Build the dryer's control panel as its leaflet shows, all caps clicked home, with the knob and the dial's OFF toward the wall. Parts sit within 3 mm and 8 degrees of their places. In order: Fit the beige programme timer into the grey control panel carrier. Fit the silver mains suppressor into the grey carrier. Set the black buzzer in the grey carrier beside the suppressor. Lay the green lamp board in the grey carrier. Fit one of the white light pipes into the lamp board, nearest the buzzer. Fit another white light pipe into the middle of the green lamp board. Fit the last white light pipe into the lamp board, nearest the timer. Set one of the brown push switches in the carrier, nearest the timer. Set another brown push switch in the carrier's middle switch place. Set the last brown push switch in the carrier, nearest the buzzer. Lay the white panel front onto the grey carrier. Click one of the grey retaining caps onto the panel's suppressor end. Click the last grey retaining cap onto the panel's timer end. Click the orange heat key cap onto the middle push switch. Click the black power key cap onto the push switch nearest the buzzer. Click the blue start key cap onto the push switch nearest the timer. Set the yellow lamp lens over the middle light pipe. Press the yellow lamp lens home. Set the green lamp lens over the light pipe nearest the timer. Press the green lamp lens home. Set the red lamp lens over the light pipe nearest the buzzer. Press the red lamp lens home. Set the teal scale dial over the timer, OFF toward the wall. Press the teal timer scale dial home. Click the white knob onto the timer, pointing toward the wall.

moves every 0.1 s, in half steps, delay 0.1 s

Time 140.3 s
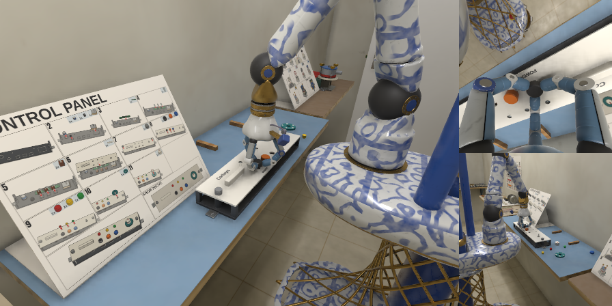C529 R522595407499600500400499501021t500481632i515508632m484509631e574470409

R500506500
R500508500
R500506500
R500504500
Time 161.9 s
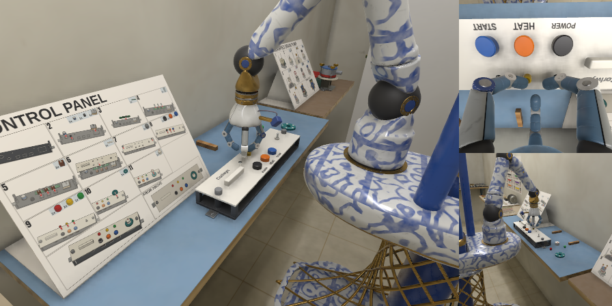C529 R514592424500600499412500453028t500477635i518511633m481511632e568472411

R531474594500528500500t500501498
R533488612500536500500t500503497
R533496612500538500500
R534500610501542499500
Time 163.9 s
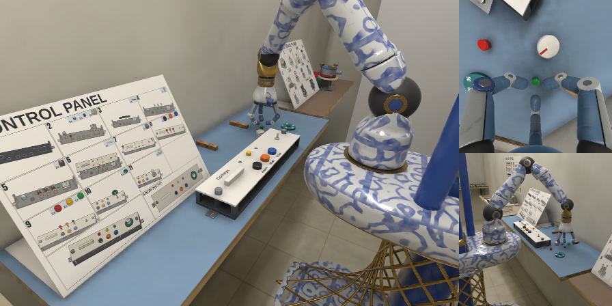C529 R534602499499600500410499543026t500479633i518510632m482511632e555485442

R501524499i498499499m502499499
R501514499t500503498i496498498m504498498
Rt500501500i499500500m501500500
R500500500t500499501i501501501m499500501
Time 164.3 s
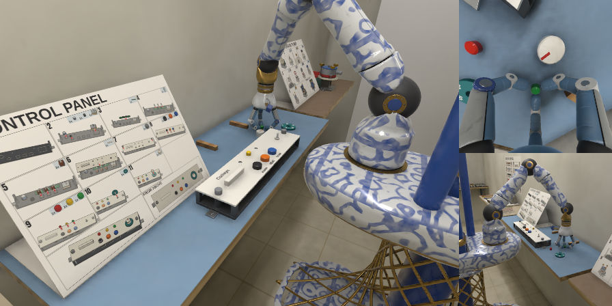C529 R534607499499600500410499543021t500481631i515509631m484509631e553487444

Rt500501502i500500502m500500502
Rt500504501i497498501m503498501
Rt500505500
Rt500505500i496497500m504498500
Rt500504500i496497500m504498500
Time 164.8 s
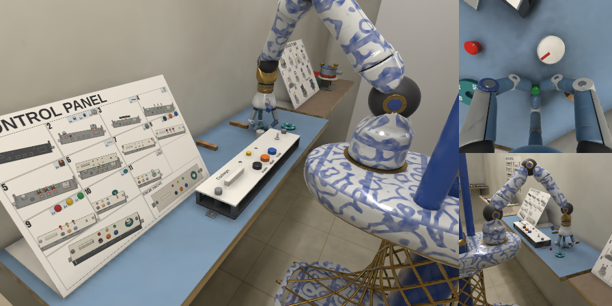C529 R534607499499600500410499543015t500485633i514508633m486508633e553487444

Rt500504500i496498500m504498500
Rt500501498i498499498m502499498
Rt500502497i495498496m504497496
Rt500504496i493496494m507496494
hold
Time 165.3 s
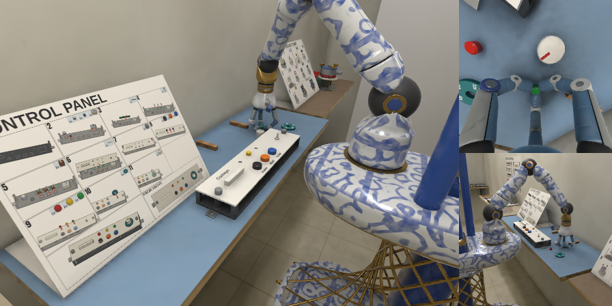C529 R534607499499600500410499543012t500487632i512507633m488507632e553487444

Rm506497496
hold
hold
hold
R499474499500498500500
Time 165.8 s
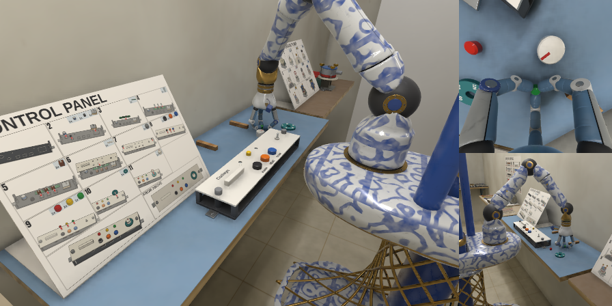C529 R534607499499600500410499543011t500487632i511506632m488507632e553487444

R499446493500492500500
R495426469500480500500
R488422443499468499500
R483444415499458499500
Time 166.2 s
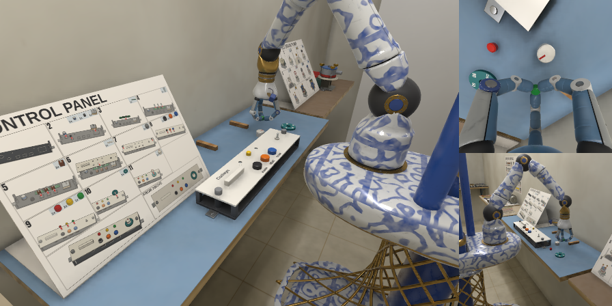C529 R534594494499600500406499533010t500487632i511506632m488507632e559481439

R478470392499452499500
R477488382499448499500e539470445
R477498382499446499500e533478453
R476500380497446500500e532482462
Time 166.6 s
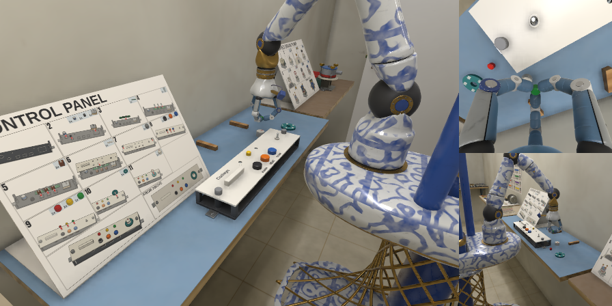C529 R530588470499600500400499496010t500487632i511506632m488507632e569472426

R476502380497448500500
R477508385500454500500
R480514393499462499500
R487526425497474500500
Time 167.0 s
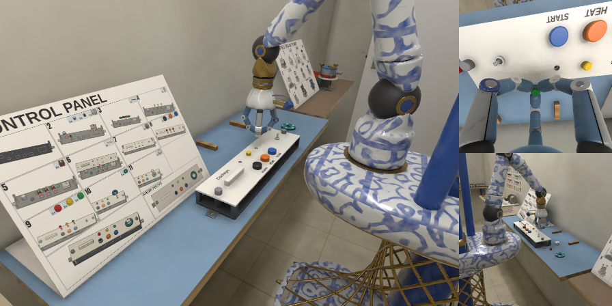C529 R525590441500600501410500457010t500487632i511506632m488507632e575469417

R493534457497486500500
R498524483497494500500
R499508496
hold
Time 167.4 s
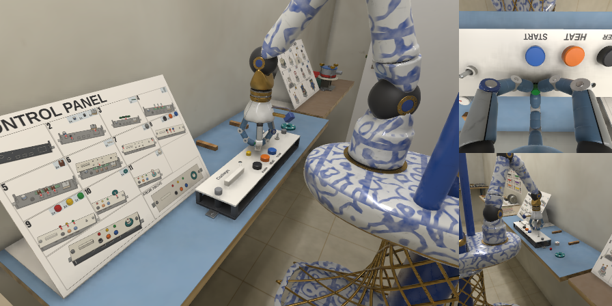C529 R524595436500600500413500451010t500487632i511506632m488507632e572470416

hold
R500504500
R501508501
R500508503
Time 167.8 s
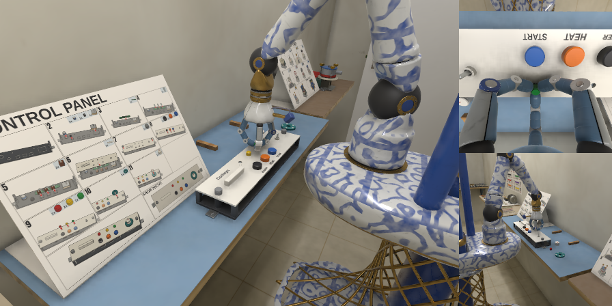C529 R524596436500600499413499451010t500487632i511506632m488507632e572470416

R499506501
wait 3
Rt500502499i497498498m503498498
Rt500499500i499500500m501500500
Ri501500500m499500500
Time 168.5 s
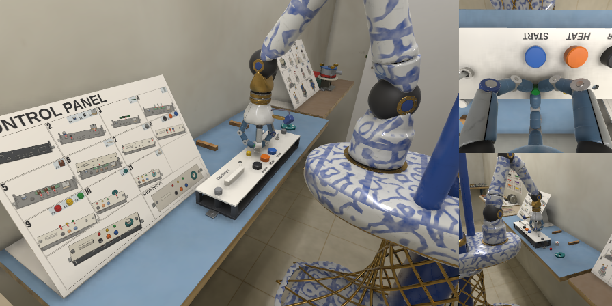C529 R524597436500600499413499451011t500487632i512506632m488507632e570471416

Rt500498500i501501500m499501500
Rt500498500i502501500m498501500
Rt500497500i502502500m498502500
Rt500496500i504502500m497502500
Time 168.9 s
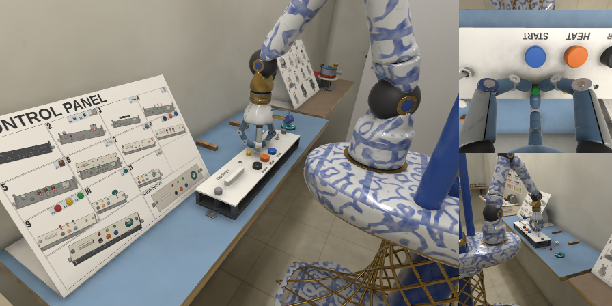C529 R524597436500600499413499451015t500484632i513507632m486508632e570471416

Rt500497500i503502500
Rt500499500
hold
R500492500
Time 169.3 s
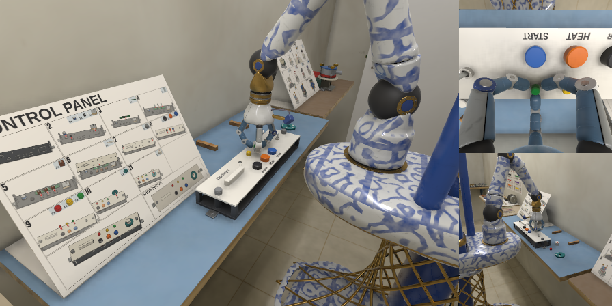C529 R524597436500600499413499451022t500481632i516509632m484509632e570471416

R500476500
R501474510t500499500
R502488528
R500502533
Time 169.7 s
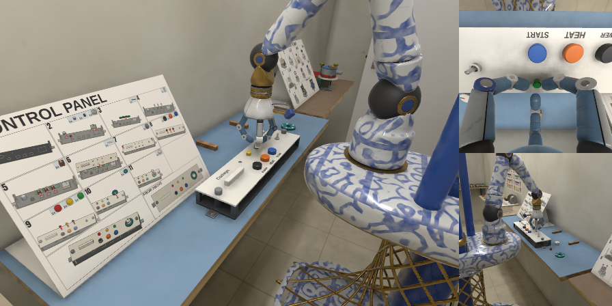C529 R524593437499600499413499451022t500481632i517509632m484509632e574470416

R499510517
R500514503m499501501
R500514500i501501501
R500512500
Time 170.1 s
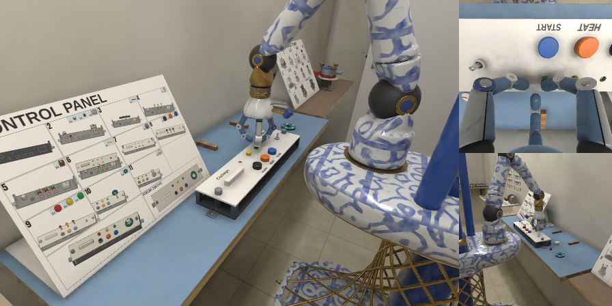C529 R524594440500600499413499451022t500480632i515509630m483510632e571470418

R500510503i503502505
hold
Ri504503507
R500508500
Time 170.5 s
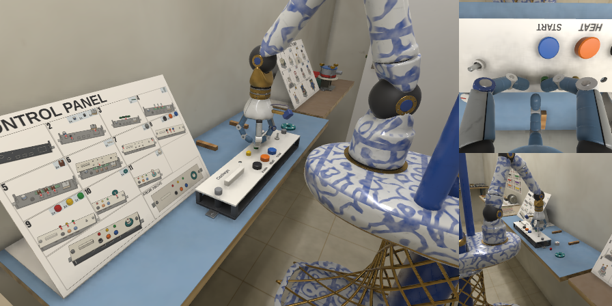C529 R524595441499600498413499451022t500480632i516509629m483510633e571471418

Ri504503507
Ri505504508
R499510501503500500500i506504508
R504496507503498500500t500498501i509506508m498501500
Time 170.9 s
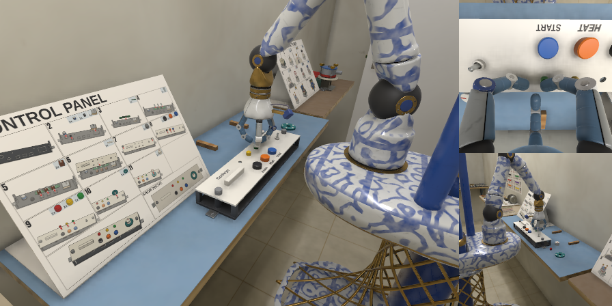C529 R524595441499600499413499451022t500480632i515508630m483510633e571471418

R511472515501496499500
R527460538501490499500i509505506
R550466568501480501500t500499500i501500499
R565482587500474500500i497497496
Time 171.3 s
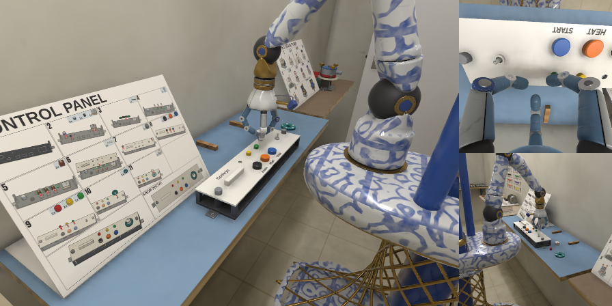C529 R528589447499600499416499446032t500479633i524514638m481511633e577469419

R569494594501468499500i495497496
R569500594501466499500i497498497
R570504596501466499500
R568516593501468499500e482510533
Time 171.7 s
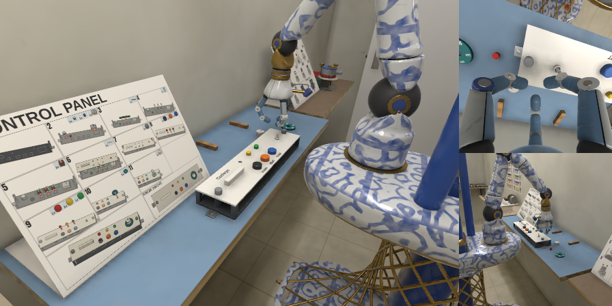C529 R543587468499600499432498427028t500478633i519511633m481511633e582467425

R559536581501470499500
R545552562501476499500
R523556533501486499500
R509544513
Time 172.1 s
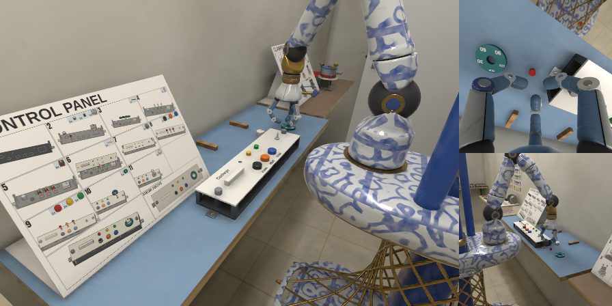C529 R554596484499600499447498415028t500478633i519511633m481511633e577471435

R503520503503498500500
R501504499
hold
hold
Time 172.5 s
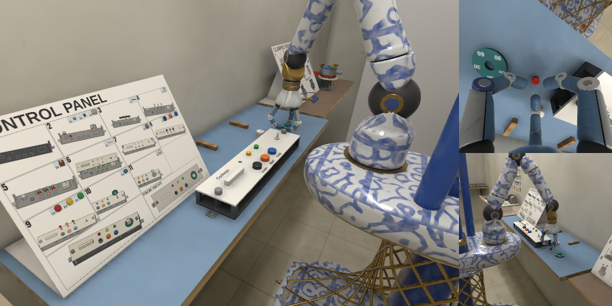C529 R554600485499600500449499414028t500478633i519511633m481511633e573473439

R499514501i499499499m501499499
R500530500t500502499i496498498m504497498
R500532500t500500499i499500500m501499500
R500526500t500502499i497498499m503498499
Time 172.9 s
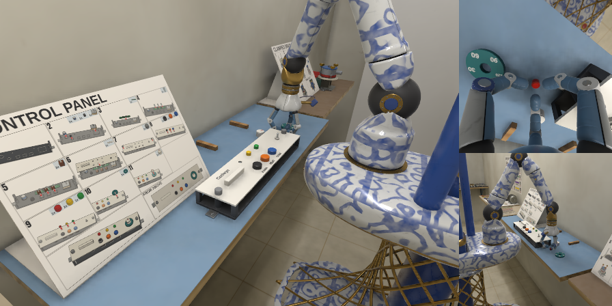C529 R554605485499600500449500414024t500479632i517510632m483509632e571475442

R500514500t500501501i500500501m500501501
R500504500t500501500i498499499m502499499
Rt500500501i501501501m499501501
Rt500502501i498499501m502499501
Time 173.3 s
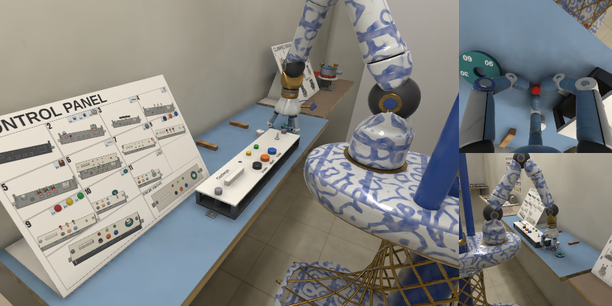C529 R554607485499600500449500414022t500480632i516509632m484509632e570476444

Rt500505500i497498501m503498501
Rt500505500i496498500m504497500
Rt500505500i495497500m505497500
Rt500504500i496497500m505497500
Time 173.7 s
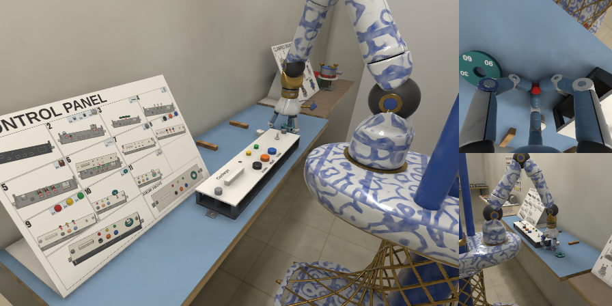C529 R554607485499600500449500414014t500485633i513508633m487507633e570476443

Rt500500499i499500499m501500499
Rt500501498i497498497m503498497
Rt500504497i494497495m506497495
Rt500505497i493496495m507496495
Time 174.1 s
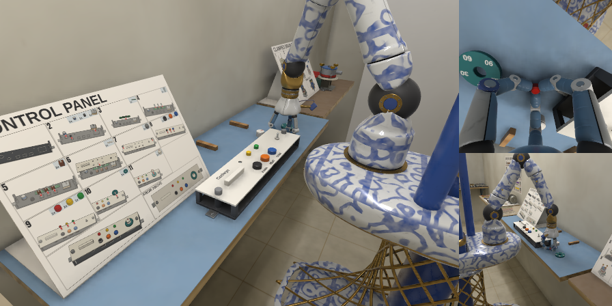C529 R554607485499600500449500414011t500486632i512507632m489506632e570476443

hold
hold
hold
R499472499500504500500
R496442493500508500500
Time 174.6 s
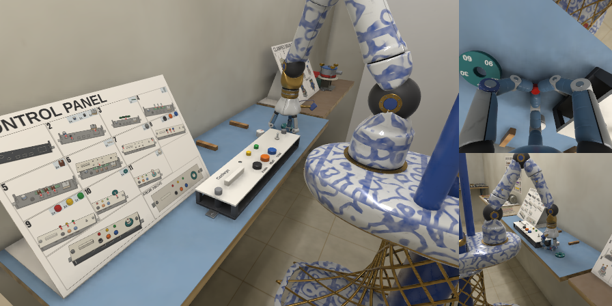C529 R554604485499600500448500415010t500486632i511507632m489506632e571475442

R481424471500518500500
R464420446500528500500
R448446420499536499500
R437476400499542499500
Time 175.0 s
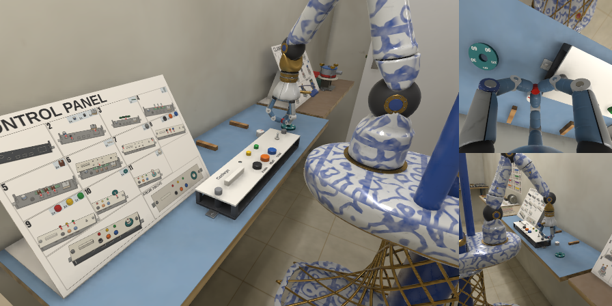C529 R548590476499600501435500424010t500486632i511507632m489506632e579469431

R429492394499548499500
R430498390497550500500
R433500393499550501500
R432500392499550501500e480504461
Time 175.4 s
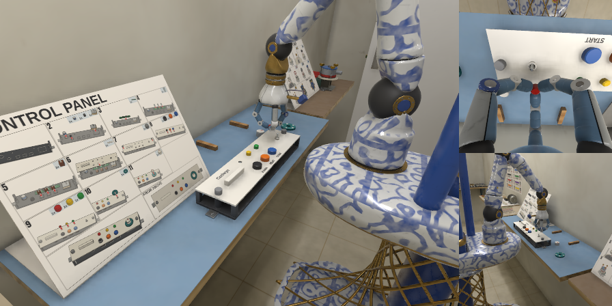C529 R534588452500600500412500452010t500486632i511507632m489506632e581467422

R430500393499548501500
R429502391499546501500
R431508394497540500500
R438514402497532500500
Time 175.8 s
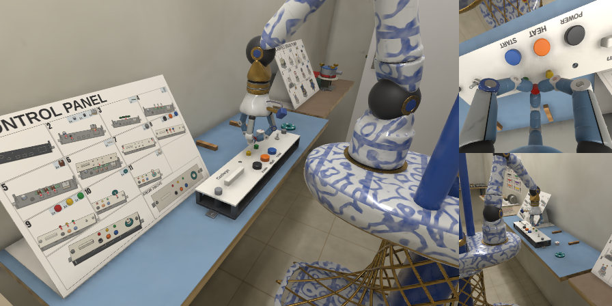C529 R519589428500600500401500486010t500486632i511507632m489506632e576469413

R454528428497524503500
R475536458498514504500
R489524483499506501500
hold
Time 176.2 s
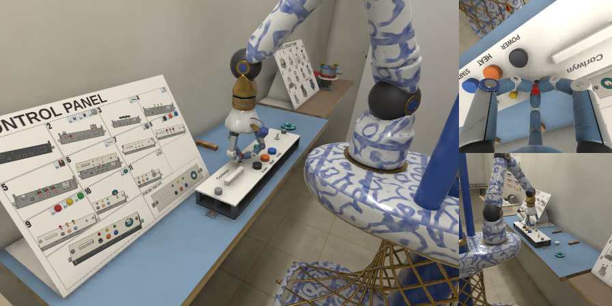C529 R511595414500600500400500501010t500486632i511507632m489506632e566474405

hold
hold
hold
R500504500
R500508500
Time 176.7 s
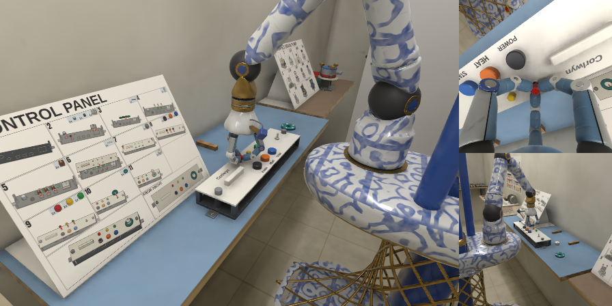C529 R511595414500600499400500501010t500486632i511507632m489506632e566474405

R500508500
R500506500
R500504500
hold
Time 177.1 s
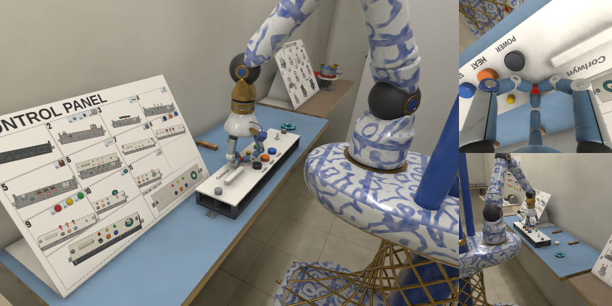C529 R511596414500600499400500501010t500486632i511507632m489506632e565474405

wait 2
Rt500502499i497498498m503498498
Rt500499500i499500500m501500500
Ri501500500m499501500
Rt500499500i501501500m499501500
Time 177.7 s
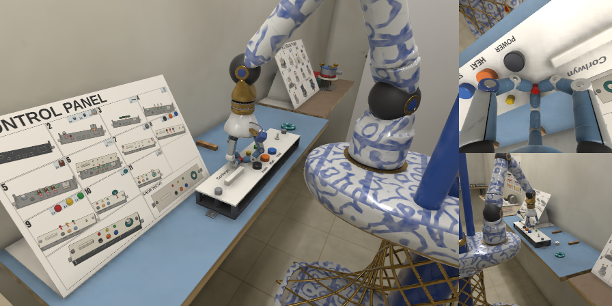C529 R511597414500600499400500501012t500485632i512507632m488506632e565474405

Rt500498500i502501500m498501500
Rt500497500i502502500m498501500
Rt500496500i503502500m496502500
Rt500498500m497502500
Rm498501500
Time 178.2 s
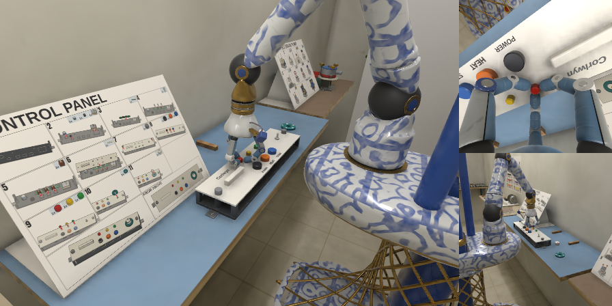C529 R511597414500600499400500501018t500482632i515509632m486508632e565474405

hold
R500492500
R500476500
R490474501i501500500m499501500
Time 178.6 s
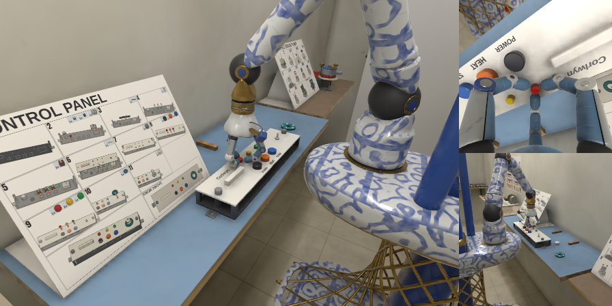C529 R511596414500600499400500501021t500481632i516509632m484509632e565474405

R474488502t500499500
R472504502
R484512501
R496512501
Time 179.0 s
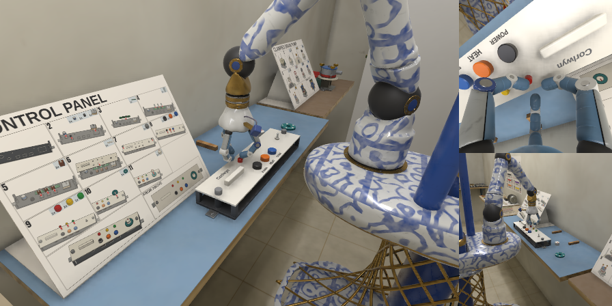C529 R507594414500600499400500501023t500480632i517509632m483510632e564475405

R500514500
R497514500t500499502
R497512500
Rt500499504
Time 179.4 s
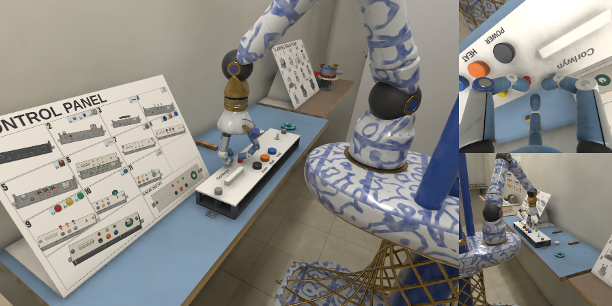C529 R507595415500600499400500501023t500481630i517509632m483510632e563475404

Rt500499505
hold
Rt500498506
Rt500497506
Rt500497506
R508494506t500496506
R523470516t500496506
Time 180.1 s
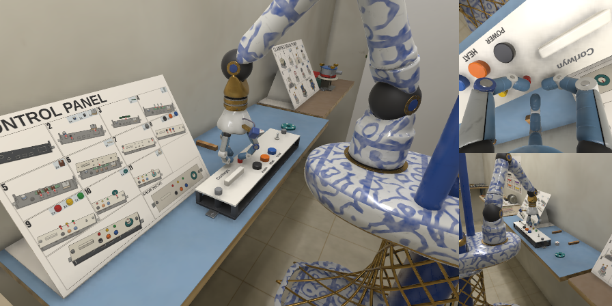C529 R507594415500600499400500501022t500482632i517509632m483510632e563475404

R554460534t500496504
R580466548t500500498
R564482536t500502496
R528494515
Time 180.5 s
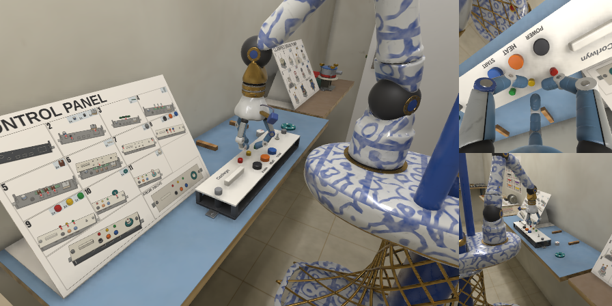C529 R519587423499600499400499501025t500478635i517509632m483510632e575469410

hold
hold
hold
Rt500496504i504503504m496502504
Rt500482512i517510513m483510513
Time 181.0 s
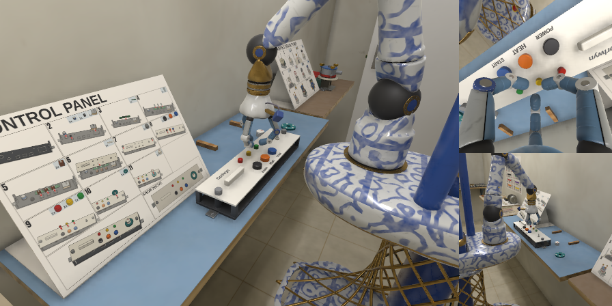C529 R521587424500600499400500501023t500480633i517509632m483510632e578468411

Rt500461515i537521516m463521516
Rt500450510i544526510m456526510
Rt500463502i536521501m464521501
Rt500477497i520512497
